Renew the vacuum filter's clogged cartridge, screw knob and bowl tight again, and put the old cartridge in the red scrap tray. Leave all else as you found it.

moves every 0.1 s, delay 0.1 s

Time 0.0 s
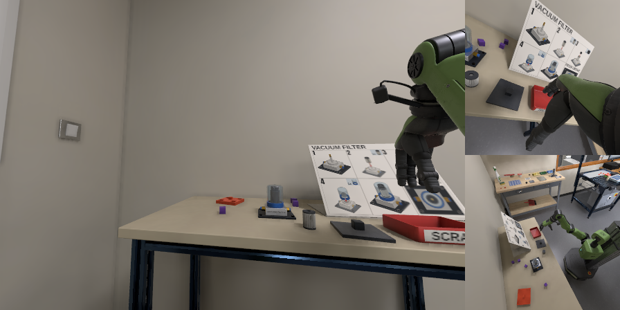C495 R591508331500600500553500585096t515488623i521606624m504606625r487607622e564517269 E532495

hold
R500499500
R500496500e500497500
R500493500e501494501
R500490500e500491501
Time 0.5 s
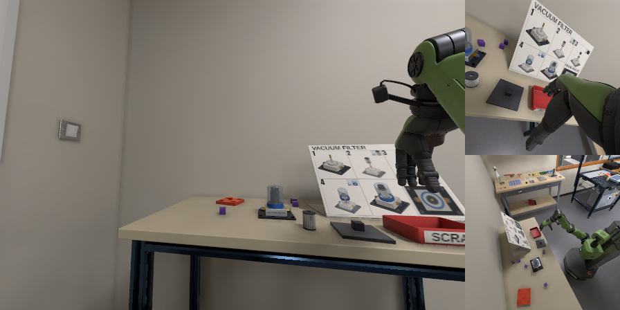C495 R591508331500600500553500585096t515488623i521606624m504606625r487607622e564517269 E532495

R500487500e500487500
R500484500e500484500
R500481500e499480499
R500478500e497474495
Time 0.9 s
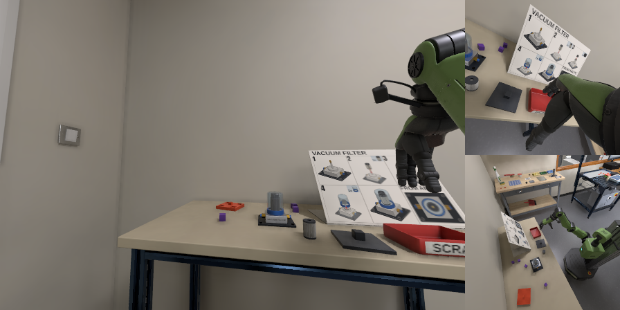C495 R591507331500600500553500585096t515488623i521606624m504606625r487607622e564516269 E532495

R499475500e493467490
R499474501e493467490
R500476501e497474496
R501478501e500479500
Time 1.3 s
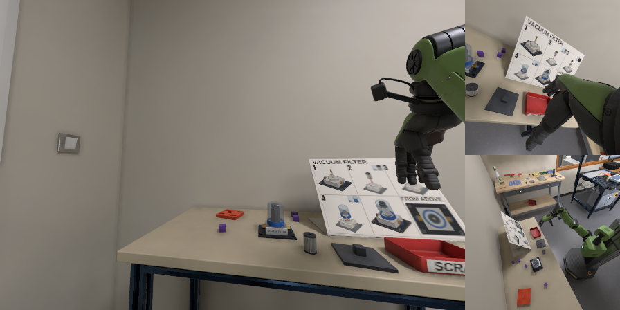C495 R591506331501600500554500584096t515488623i521606624m504606625r487607622e562513266 E532495

R501478501e500478500
R500476500e499476498
R499476500e499478499
R500478500e501480501
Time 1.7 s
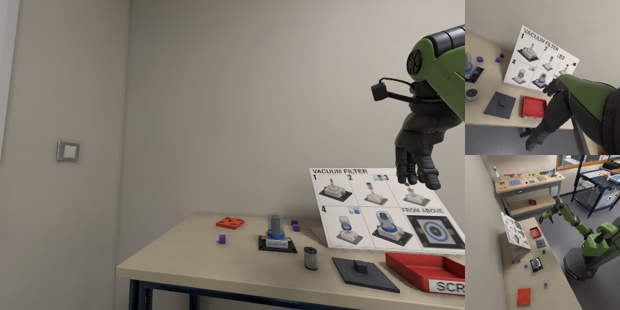C495 R591506331501600500554500584096t515488623i521606624m504606625r487607622e562512266 E532495

R500479501e501480501
R500478501e500479500
R500477500e500478499
R500476500e499477499
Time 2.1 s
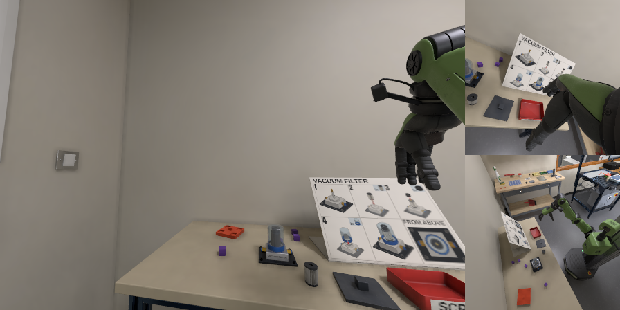C495 R591506331500600500553500584096t515488623i521606624m504606625r487607622e562513266 E532495

R500476500e499477498
R500476500e499476498
R500477501e499476498
R500478501e501480501
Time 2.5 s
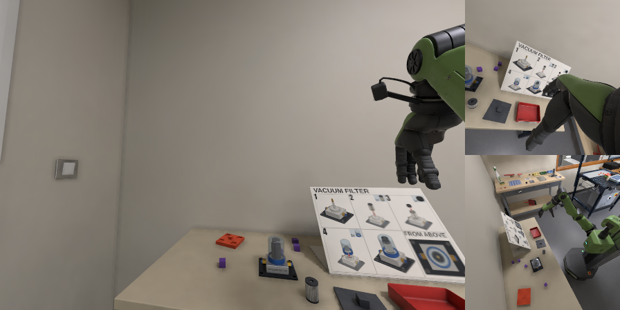C495 R591506331501600500554500584096t515488623i521606624m504606625r487607622e562512265 E532495

R500478500e501480501
R500477500e500478499
R500476500e499476498
R500476500e499477499
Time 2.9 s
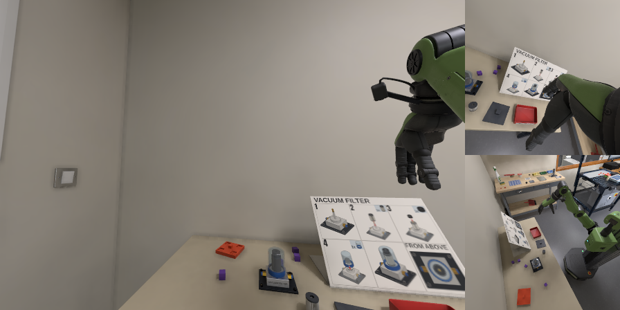C495 R591506331501600500554500584096t515488623i521606624m504606625r487607622e562512265 E532495

R500477501e500478499
R500478501e500479500
R500478501e500479501
R500477500e499477499
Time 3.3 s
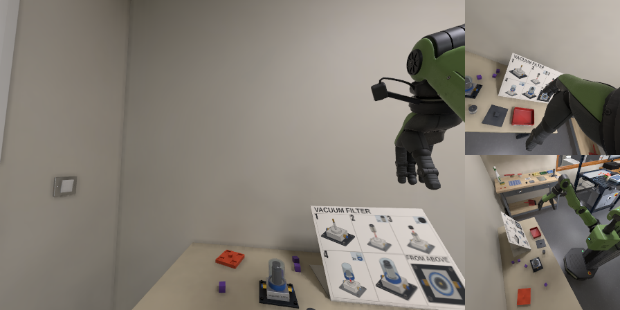C495 R591506331501600500554500584096t515488623i521606624m504606625r487607622e562513266 E532495

R500477500e500478500
R500477500e500478500
R500478501e500478500
R500478500e500479501
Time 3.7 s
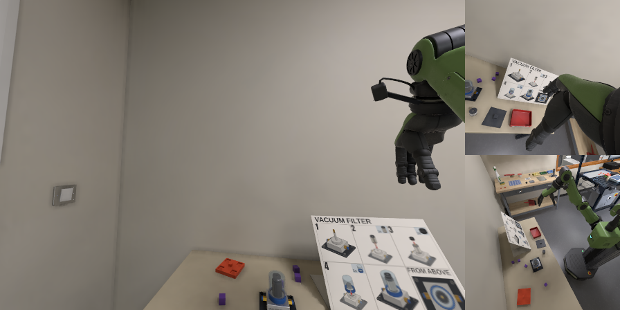C495 R591506331501600500554500584096t515488623i521606624m504606625r487607622e562513266 E532495

R500477500e500479500
R500477500e500479500
R500476500e499477498
R500477501e499477499
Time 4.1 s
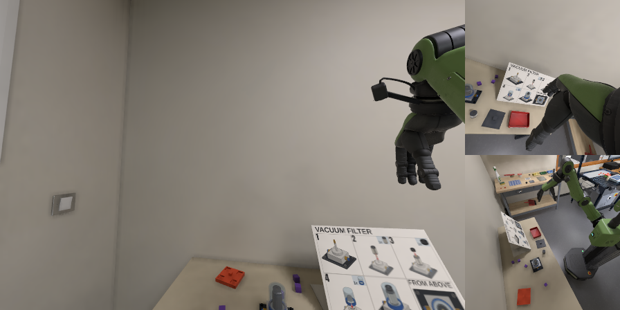C495 R591506331500600500554500584096t515488623i521606624m504606625r487607622e562513266 E532495

R500479501e501481503
R500482500e506489509
R500485500e507495512
R500489501e504494507
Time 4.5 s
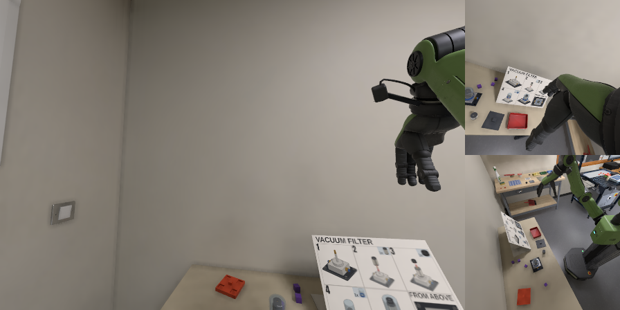C495 R591507331500600500553500585096t515488623i521606624m504606625r487607622e564516269 E532495

R500492500e501493501
R499494499e499494499
hold
hold
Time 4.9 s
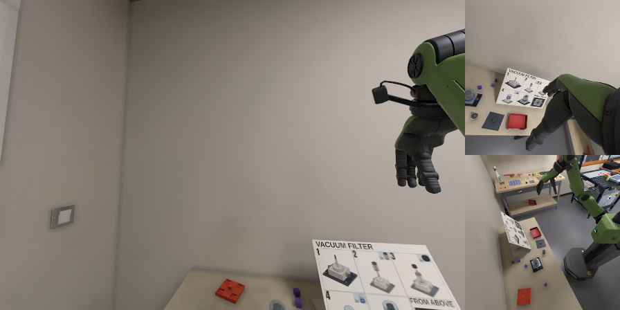C495 R591508331500600500553500585096t515488623i521606624m504606625r487607622e564517269 E532495

hold
E495509
E483533
E466566
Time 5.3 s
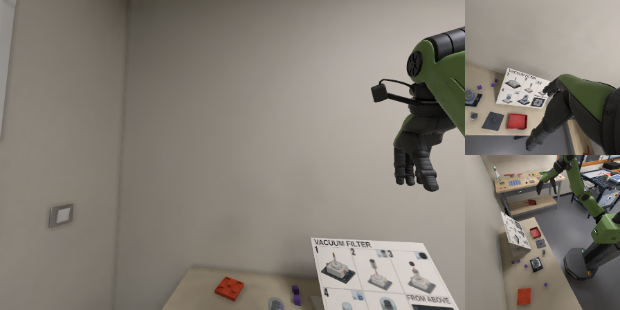C498 R589507333500600500551500586096t515488623i521606624m504606625r487607622e563516270 E531498

E449598
E437621
E433629
E437622
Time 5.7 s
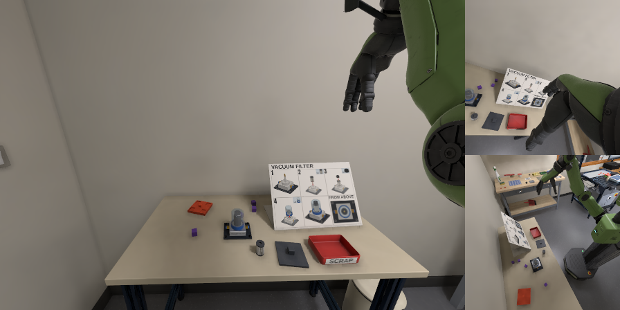C525 R561496351500600500529500596096t515488623i521606624m504606625r487607622e551506283 E517525

E448600
E466566
hold
hold
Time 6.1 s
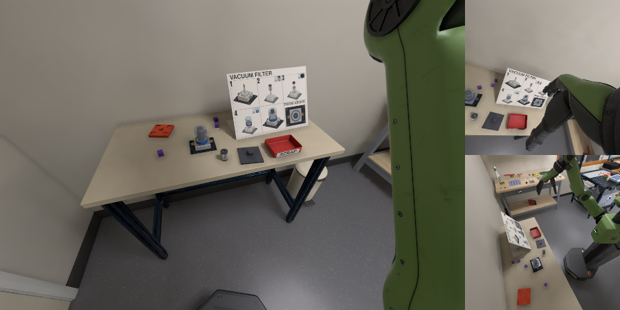C545 R538489362500600500511500599096t515488623i521606624m504606625r487607622e540498294 E506545

hold
hold
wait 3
Rm500497500
Ri498500500m500480498r500487501
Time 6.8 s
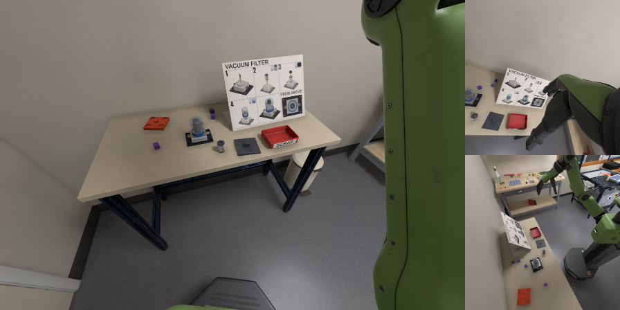C546 R537489363500600500511500599096t515488623i521606624m504606625r487607622e540498295 E506546

Ri496500500m501453483r500460494
Ri495500500m502445459r502440468
Rm502462455r503451451
Ri498500500m501486469r503478454
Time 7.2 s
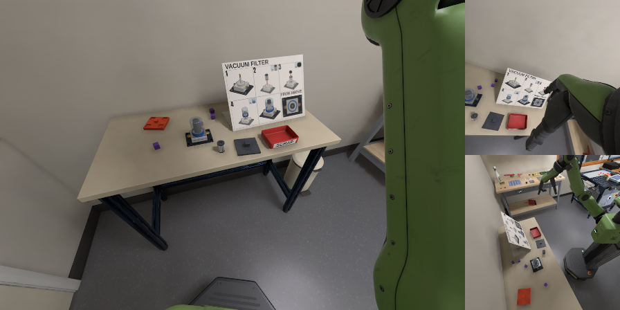C546 R537489363500600500511500599073t515488623i516604624m506546587r489544591e540498295 E506546

hold
Rm500500496
hold
R500498500e500499500
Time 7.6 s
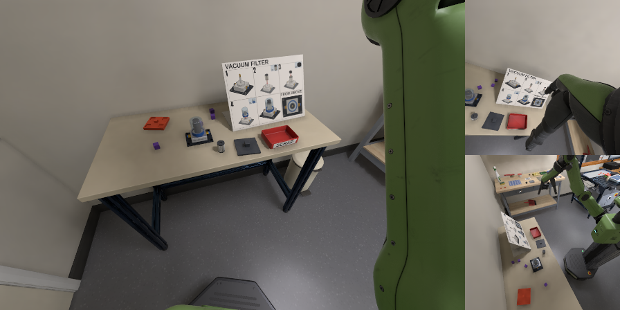C546 R537489363500600500511500599072t515488623i515605624m506544575r490540567e540498295 E506546

R500494500e500495500
R500489500e500489500
R500484500e500484500
R500479500e500477497
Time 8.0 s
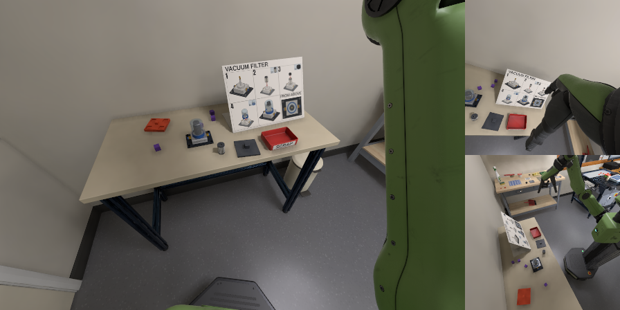C546 R537489362500600500511500599072t515488623i515606624m506544574r490540567e540498295 E506546

R500475500e499468490
R499473500e498464486
R499474500e499470492
R499477500e500479500
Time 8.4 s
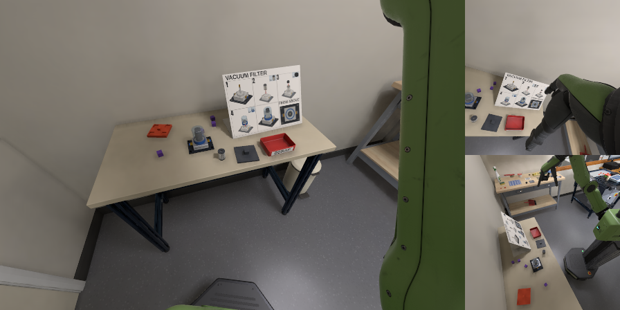C546 R537487362500600500511500599072t515488623i515606624m506544574r490540567e540494291 E506546

R500478502e500478500
R500478502e500478499
R500477500e500479501
R500476499e500476498
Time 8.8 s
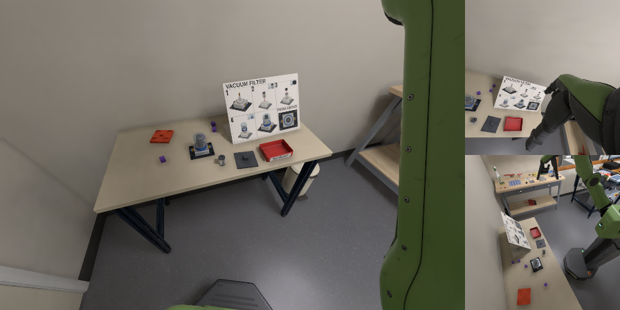C546 R537487363500600500511500599072t515488623i515606624m506544574r490540567e540494291 E506546

R500476500e500476498
R500478501e500479501
R500478501e500478500
R500477501e500477498
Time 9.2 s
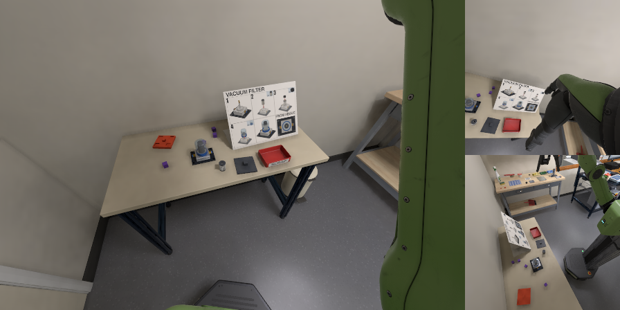C546 R537487363500600500511500599072t515488623i515606624m506544574r490540567e540494291 E506546

R500476500e500477499
R499478500e500481502
R499478500e500479501
R500478501e500478499
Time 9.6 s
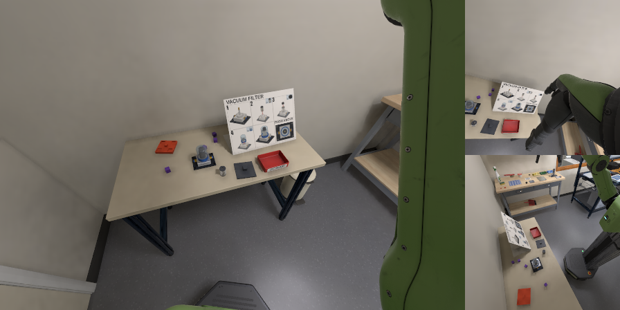C546 R537488363500600500511500599072t515488623i515606624m506544574r490540567e540494291 E506546

R500479500e501483504
R500483500e502494514
R500489501e501498512
R500495501e501498504
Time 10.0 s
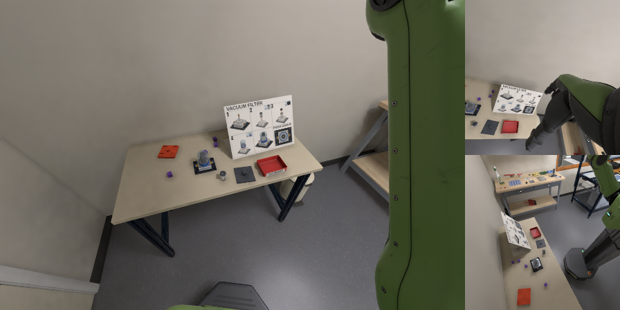C546 R537489363500600500511500599072t515488623i515606624m506544574r490540567e540498295 E506546

hold
hold
B500500501
B500500508
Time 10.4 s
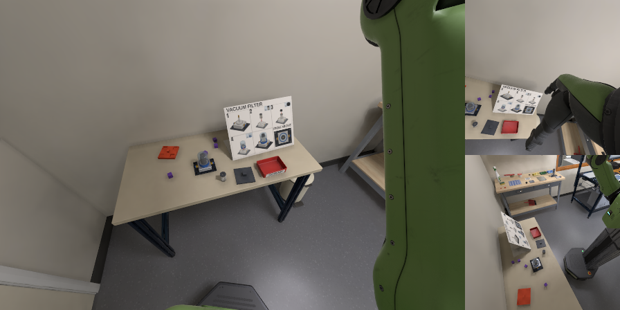C546 R537489363500600500511500599072t515488623i515606624m506544574r490540567e540498295 E506546

B500500519
B500500533
R497500501 B500500544
B500500554
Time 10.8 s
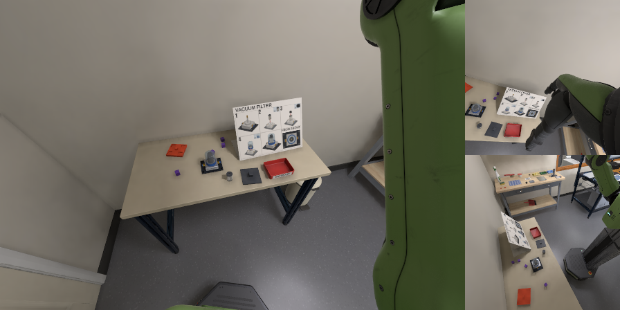C546 R537489363500600500511500599072t515488623i515606624m506544574r490540567e540498295 E506546

B500500563
R499500500 B500500569
R499500500 B500500573
B500500575
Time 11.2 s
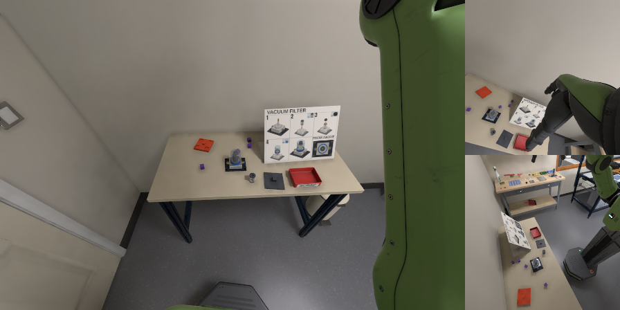C546 R536489363500600500511500599072t515488623i515606624m506544574r490540567e540498295 E506546

B500500574
B500500571
B500500566
B500500559
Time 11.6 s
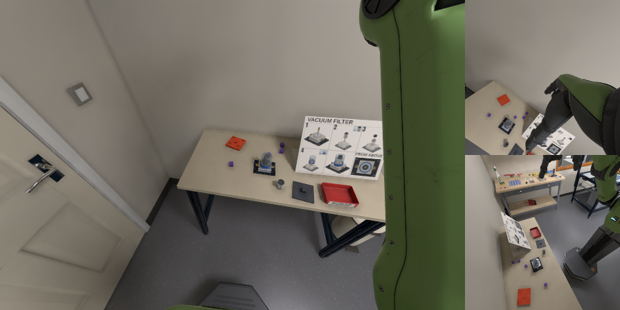C546 R536489363500600500510500599072t515488623i515606624m506544574r490540567e540498295 E506546

B500500549
B500500539
B500500527
R502500499 B500500514
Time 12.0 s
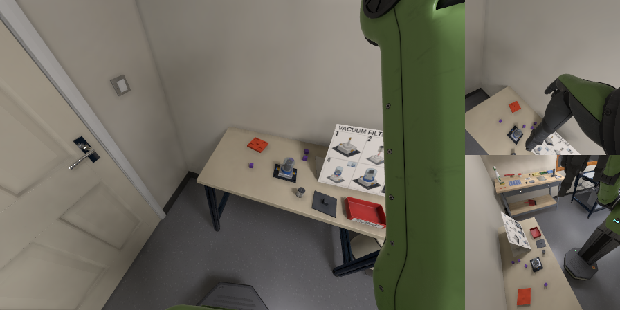C546 R536489363500600500510500599072t515488623i515606624m506544574r490540567e540498295 E506546

R503499499
hold
R501500499
hold
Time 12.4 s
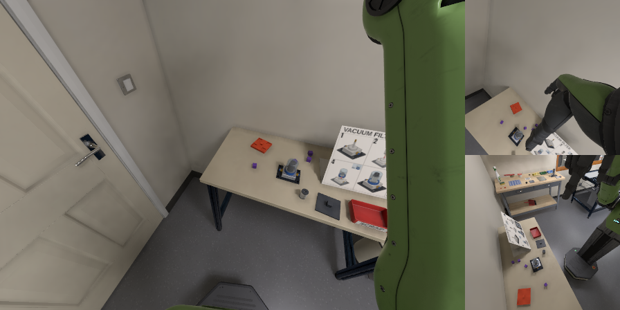C546 R537489362500600500511500599072t515488623i515606624m506544574r490540567e540498295 E506546

hold
E498500
E482501
E453502
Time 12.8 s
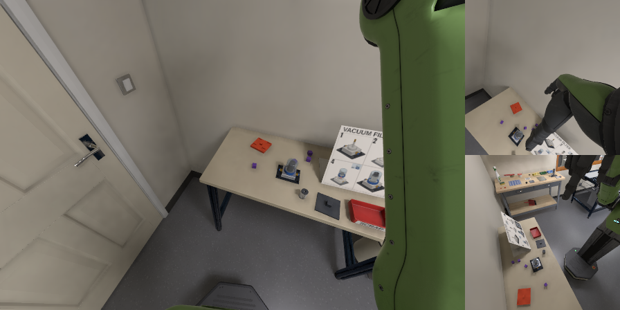C546 R534489363500600500509500600072t515488623i515606624m506544574r490540567e539498296 E505546

E419504
E392505
E380506
E385506
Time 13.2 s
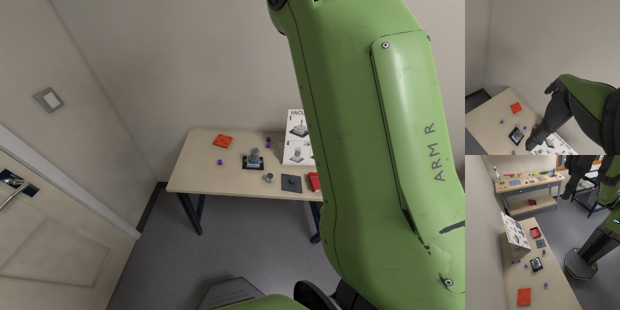C547 R479488367500600500468500595072t515488623i515606624m506544574r490540567e510498306 E481547

E406505
E441503
hold
hold
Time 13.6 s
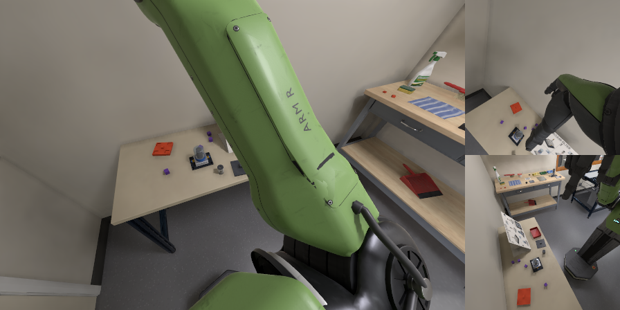C548 R437488353500600500440500580072t515488623i515606624m506544574r490540567e485497306 E463548

hold
hold
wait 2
R502509506498499498500
R504519512496499495500t500504501i500496501
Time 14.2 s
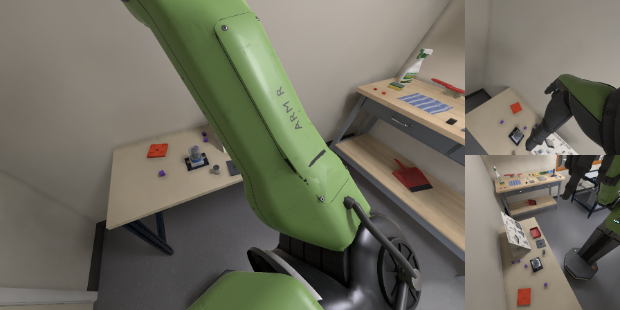C548 R435488353500600500439500579072t515488623i515606624m506544574r490540567e484498307 E462548

R505528518494499494500t500512501i500489501
R506534523493498493500t500517504i500484504m500500499r500500499
R508539526493497493500t500503500i500496500m500499500
R509541526493497493500t500508501i500491501m500500499
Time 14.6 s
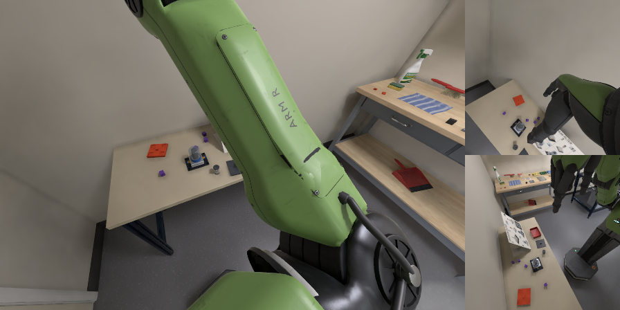C548 R438502361510599490437514577053t515500626i515593627m506544574r490540566e485503313 E462548

R508540525494497494500t501528499i501471498m500500497r500500498
R507536522495497495500t500497499i500503499m500500501r500500501
R506531518497498497500t500504499i500497499m500500501r499500500
R505526515498499498500t499488498i499514499m500500502r500500501
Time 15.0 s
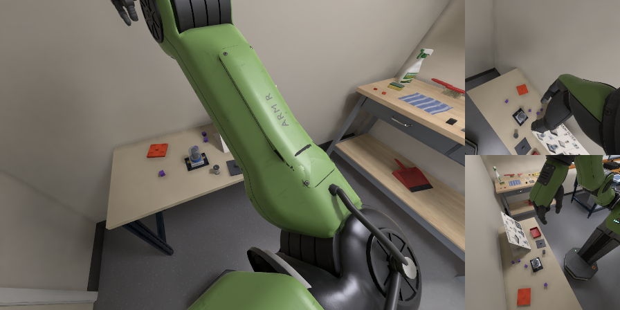C548 R442518371519597483436526572038t515510626i515582627m506543573r490540565e485512320 E462548

R504521513498499498500t500491499i500510499
R504518510498499498500t500490499
R504521510498499498500
R504528512498499498500
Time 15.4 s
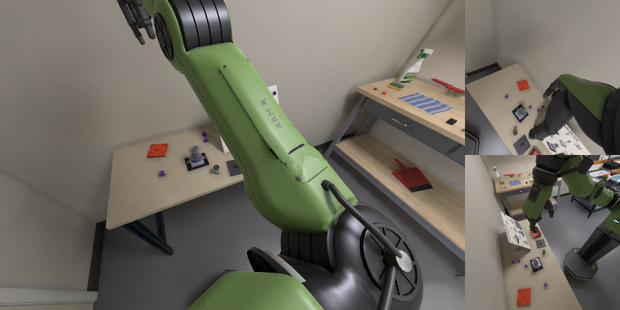C548 R444528377523595480436530570054t515500625i515594626m506543574r490540566e485517324 E462548

R504537514497499497500
R504545515496499496500
R504549514496499496500
R503550511497499496500
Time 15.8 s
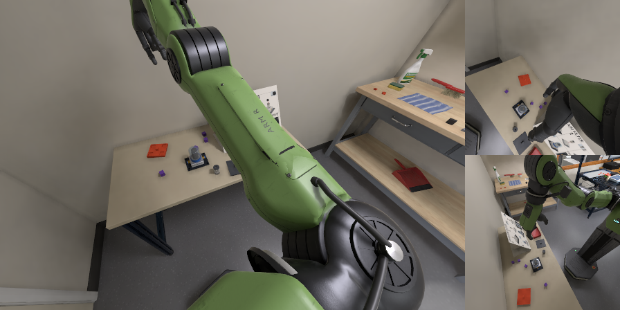C548 R447545382528593476436537568055t515499624i515594626m506543574r490540566e485532330 E462548

R503550509498499497500
R503549509500500498500
R502541507504502501500
R502530504509504504500
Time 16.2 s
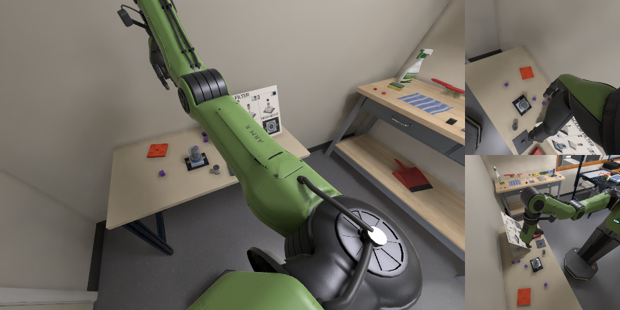C548 R448567387531592475438540567055t515499624i515594626m506543574r490540566e484552333 E462548

R502517500510507507500
R502505498510509509500
R502500497510510510500
R503500497510511511500
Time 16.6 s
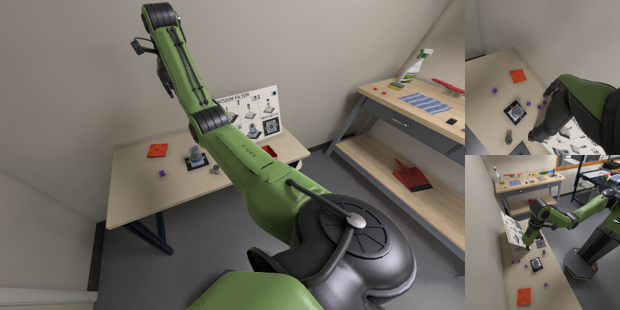C548 R448573388518597487443521579055t515499624i515594626m506543574r490540566e486571332 E462548

R503501498509510511500
R503502499508509510500
R503508500505507507500
R502516501502504503500
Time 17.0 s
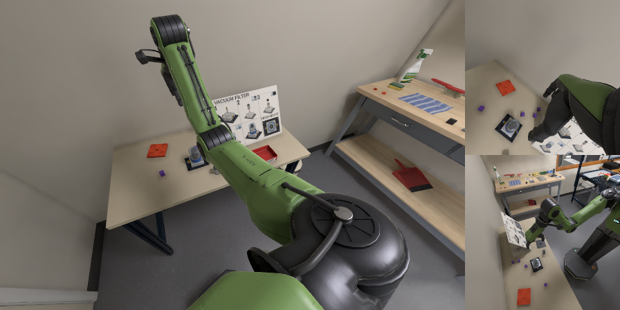C548 R449574387501600499453502588055t515499624i515594626m506543574r490540566e489582330 E462548

R501525504501502501500
R502534506500502500500
R503543507500503500500
R503548507500503500500
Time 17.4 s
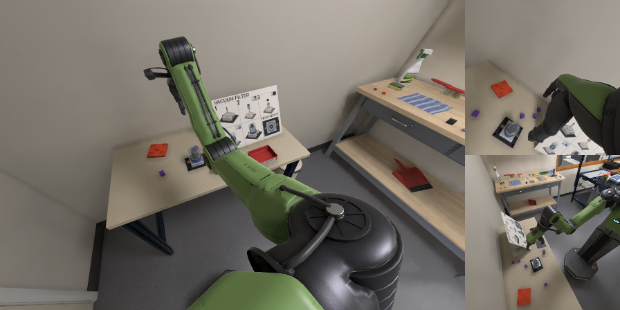C548 R450587389500600500457500590055t515499624i515594626m506543574r490540566e493593328 E462548

R503550508500503500500
R503550508500503500500
R503551508
R503550507500502500500
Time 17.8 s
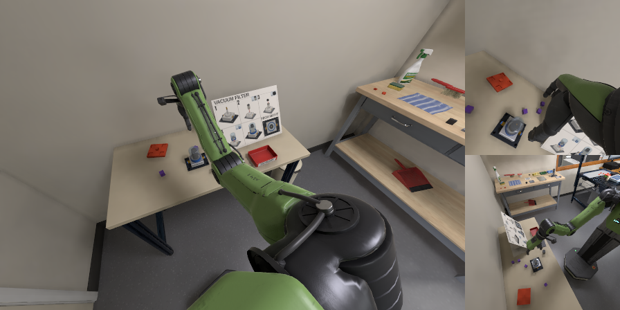C548 R451609393500600500461500592055t515499624i515594626m506543574r490540566e498604323 E462548

R503546507
R503541506501501500500
R502534505
R502528504500501500500
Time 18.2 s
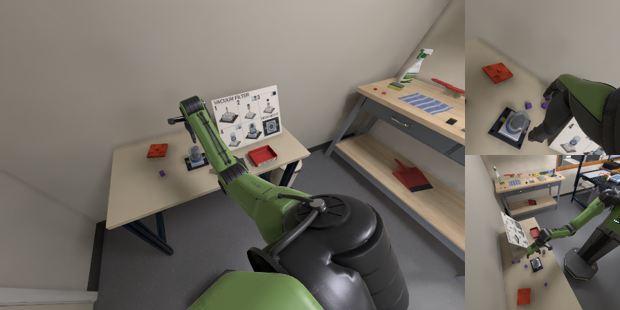C548 R452629396500600500463500593055t515499624i515594626m506543574r490540566e502610319 E462548

R502522504
R501516503
R500508501
hold
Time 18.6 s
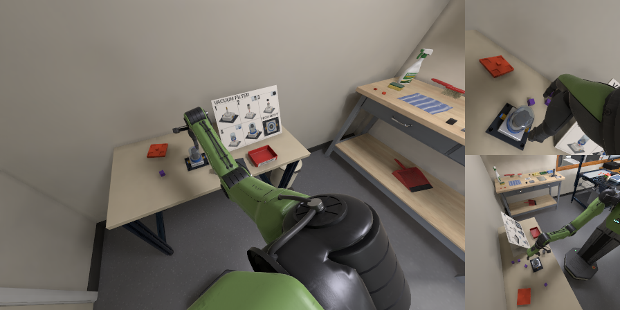C548 R453638397500600499464501593055t515499624i515594626m506543574r490540566e503611318 E462548

hold
hold
hold
R496506496500498500500t500505500i500495500
R492512493501496500500
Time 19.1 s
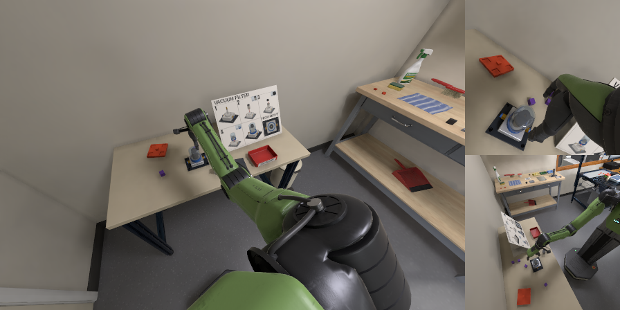C548 R452639396500600500462500593053t515500624i515593626m506543574r490540566e503612317 E462548

R491518493501496500500t500505500i500496500
R493521495500497500500t500502500i499500500
R496521497t500514500i500486500m500500499r500500499
R499518499t500503500i500497500m501500500r500500501
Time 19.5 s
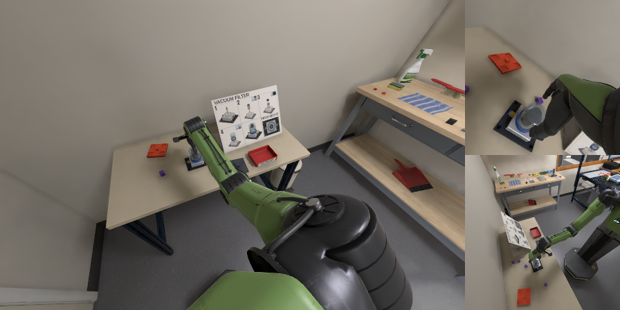C548 R449647394500600500458500591043t515507625i515587626m506543574r490540566e503614315 E462548

R500514500t500515499i501486499m500500499r500500499
R500509500t500496500i500505500m500500501r500500501
R499504500t500495500i500505500
R500503500500500500500t500494500i499507500
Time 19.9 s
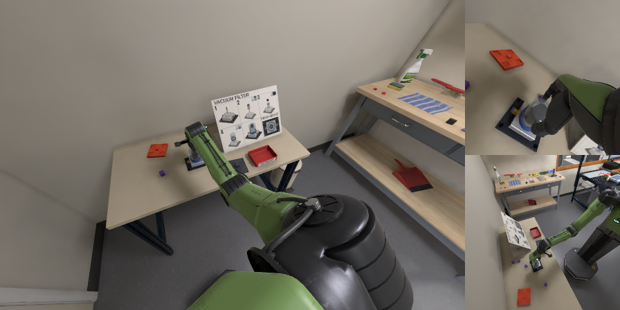C548 R449652394500600500458500591040t515509625i515584626m506543575r490540566e503615314 E462548

Rt500497500i500502500
hold
Rt500501500m500500499
Rt500501500
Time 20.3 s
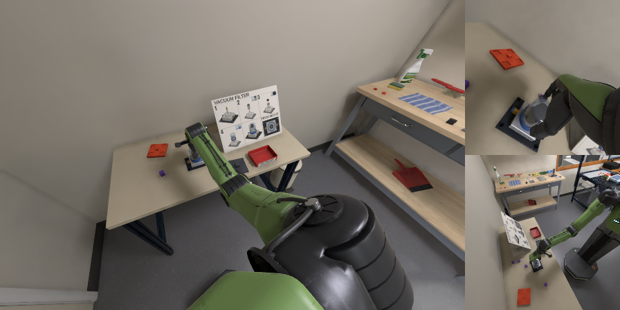C548 R449652394500600500458500591044t515507625i515586626m506543575r490540566e503615314 E462548

Rt500504500i500496500
Rt500504500
Rt500504500
Rt500504500i500496500
Ri500496500
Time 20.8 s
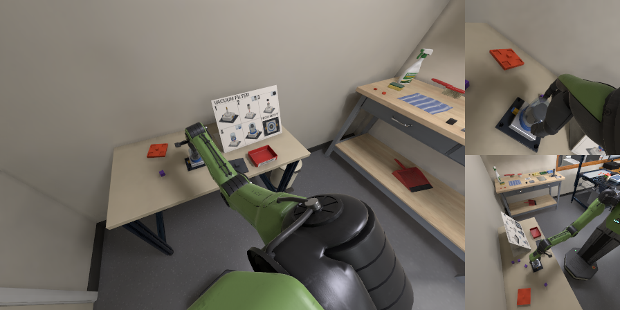C548 R449652394500600500458500591037t515511625i515583626m506543574r490540566e503615314 E462548

Rt500498500i500496500
Rt500500499i500499500
Rt500507499i500493499m500500499r500500498
Rt501515499i501486498m500500497r500500497
Rt501518498i502483497r500500497
Rm500500497r500500497
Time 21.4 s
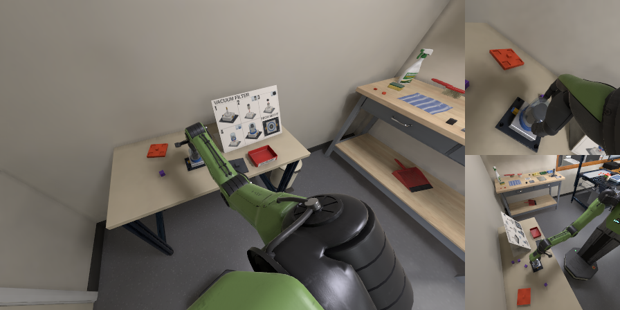C548 R449652394500600500458500591034t515513624i515579625m506544572r490541564e503615314 E462548

Rt501519498i501481497m500500497r500500497
Ri501481497m500500497r500500497
Rm500500497r500500497
hold
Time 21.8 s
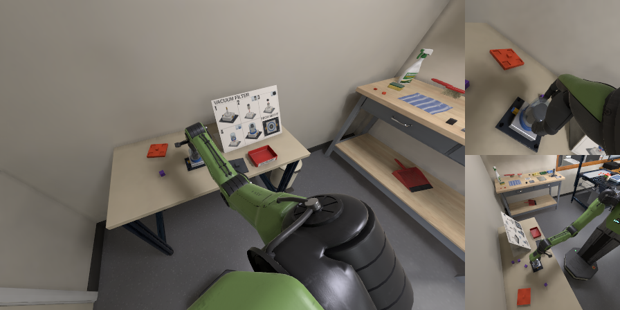C548 R449652394500600500458500591033t514513624i515578625m506544568r490541560e503615314 E462548

R500500500m500500497r500501497
hold
Rt502518497m500500497
Rm500501498r500501499
